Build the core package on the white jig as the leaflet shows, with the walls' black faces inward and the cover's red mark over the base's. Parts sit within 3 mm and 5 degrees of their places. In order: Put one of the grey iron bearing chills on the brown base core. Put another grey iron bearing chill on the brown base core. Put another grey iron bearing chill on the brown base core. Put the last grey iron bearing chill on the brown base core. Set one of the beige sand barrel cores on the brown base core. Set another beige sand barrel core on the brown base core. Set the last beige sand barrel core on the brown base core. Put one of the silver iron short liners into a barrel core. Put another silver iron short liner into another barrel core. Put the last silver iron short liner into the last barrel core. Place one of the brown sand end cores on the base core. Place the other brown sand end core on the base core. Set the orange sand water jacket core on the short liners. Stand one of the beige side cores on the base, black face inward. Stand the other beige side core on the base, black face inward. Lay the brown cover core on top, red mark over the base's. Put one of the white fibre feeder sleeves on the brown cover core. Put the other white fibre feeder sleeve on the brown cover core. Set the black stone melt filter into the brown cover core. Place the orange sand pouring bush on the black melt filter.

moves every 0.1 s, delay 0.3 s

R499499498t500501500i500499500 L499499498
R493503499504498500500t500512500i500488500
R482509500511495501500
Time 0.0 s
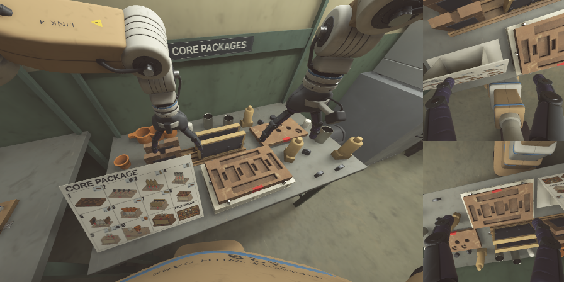C547 R556571320500600500400500493126t500426646i500574647e597490284 L474589324500600500600500508126t500575646i500426647e432506291

R471516500519492502500t500511499i500489499
R463522500525490504500t500507499i500490499
R458525501527489506500t500506500i500489500
R457525501527488507500t500505500i500488500
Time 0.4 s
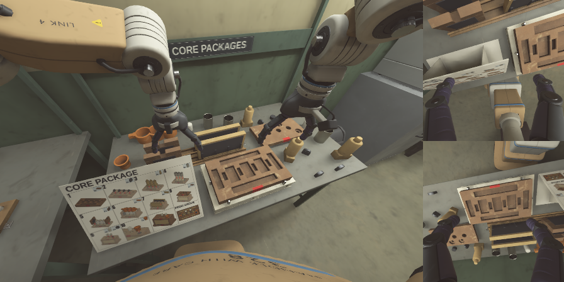C547 R551574320499599510401500488109t500437646i500562647e597490284 L474589324500600500600500508126t500575646i500426647e432506291

R460523500523489507500t500506500i500488500e464509520
R466519500517492506500t500507500i500495500e464510517 L499499499
R477512500510495504500t500508500i500495500e475509512
Rt500508500
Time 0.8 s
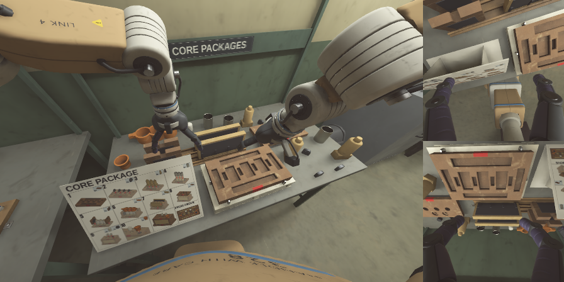C547 R535584323488589545404501473089t500444646i500550647e590493290 L474589324500600500600500508126t500575646i500426647e432506291

Rt500499500i500493500
R500499498t500510500i500477497
Rt500502500i500500501
Rt500503500i500505500
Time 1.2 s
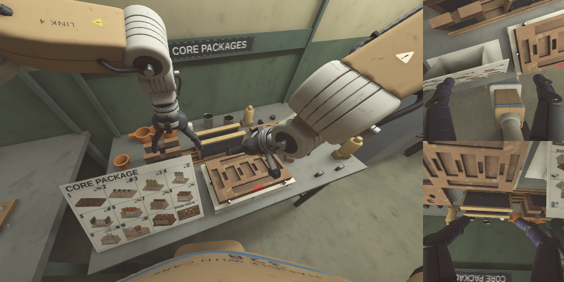C547 R527589323481582554406500467074t500454646i500544647e579495295 L474589324500600500600500508126t500575646i500426647e432506291

hold
hold
hold
Ri500501500
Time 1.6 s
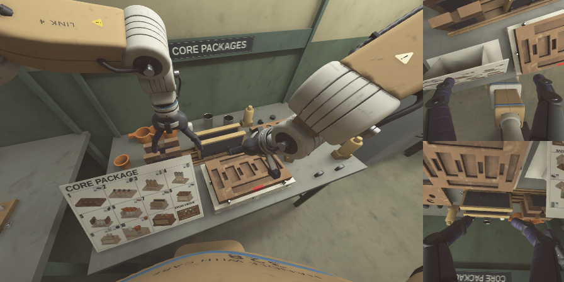C547 R527589323481582554406500467066t500457646i500539647e579495295 L474589324500600500600500508126t500575646i500426647e432506291

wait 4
R500498498
hold
R499498498
R499498498
hold
hold
B500498500
B501494501
B501489502
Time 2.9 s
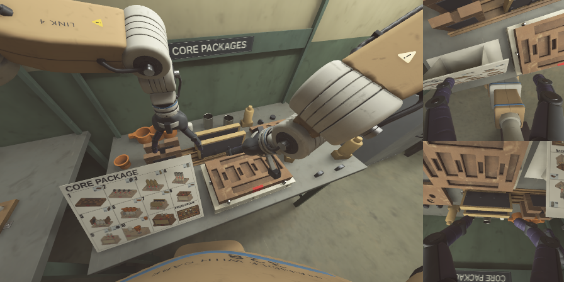C547 R527588323481582554406500467070t500456646i500543646e579495295 L474589324500600500600500508126t500575646i500426647e432506291

B502483503
B503477504
B504471505
B504466505
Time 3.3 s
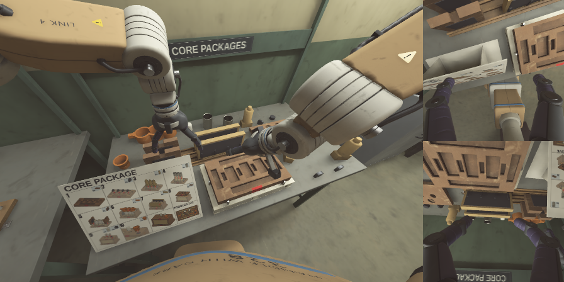C547 R527588323481582554406500467070t500456646i500543646e579495295 L474589324500600500600500508126t500575646i500426647e433506291

B505459506
B505454507
B506450508
B507447509
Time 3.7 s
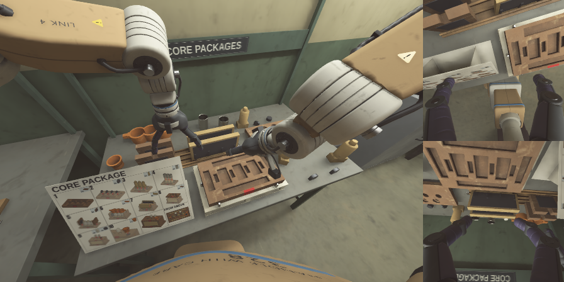C547 R527588323481582554406500467070t500456646i500543646e579495295 L474589324500600500600500508126t500575646i500426647e433506291

B507443509
B507438510
B508435510
B509432511
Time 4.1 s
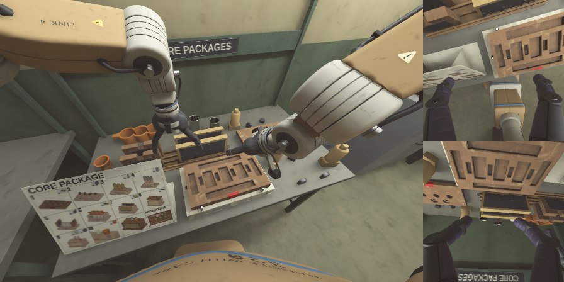C547 R527588323481582554406500467070t500456646i500543646e579495295 L474589324500600500600500508126t500575646i500426647e432506292

B509430511
B509428511
B509424512
B509426512
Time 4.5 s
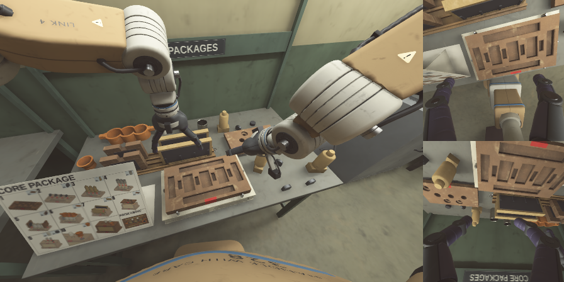C547 R527588323481582554406500467070t500456646i500543646e579495295 L474589324500600500600500508126t500575646i500426647e432506292

B510425512
B510424512
B510423513
B509423513
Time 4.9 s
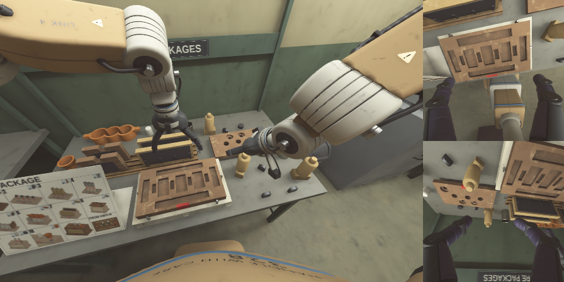C547 R527588323481582554406500467070t500456646i500543646e578495295 L474589324500600500600500508126t500575646i500426647e432506291

B509425512
B509427511
B509429511
B508433511
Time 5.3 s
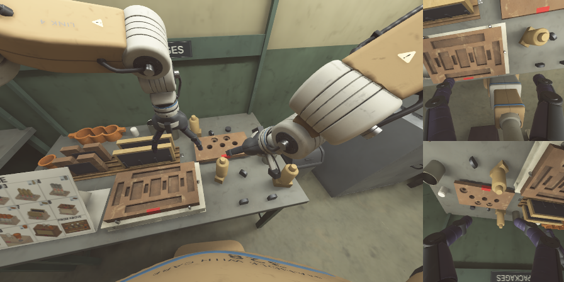C547 R527588323481582554406500467070t500456646i500543646e579495295 L474589324500600500600500508126t500575646i500426647e432506291

B508435511
B508440510
B507443509
B507447508
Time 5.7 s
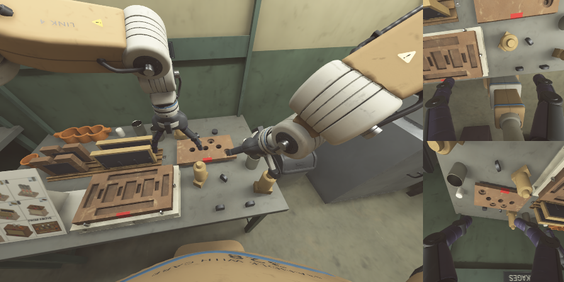C547 R527588323481582554406500467070t500456646i500543646e578495295 L474589324500600500600500508126t500575646i500426647e432506291

B506451508
B505455507
B504461506
B504466505
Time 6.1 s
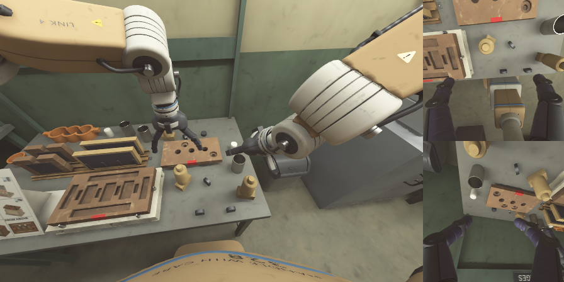C547 R527588323481582554406500467070t500456646i500543646e578495295 L473589324500600500600500508126t500575646i500426647e432506291

B504473504
B503479504
B502484503
B501490502
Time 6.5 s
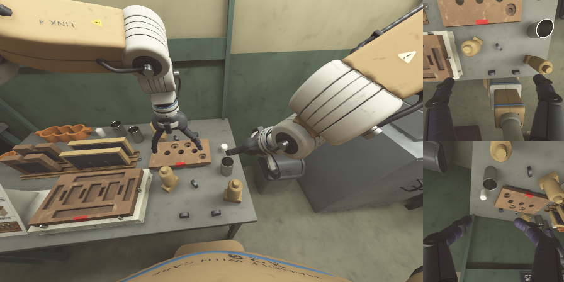C547 R527588323481582554406500467070t500456646i500543646e579495295 L473589324499600500600501508126t500575646i500426647e433506291

hold
hold
hold
hold
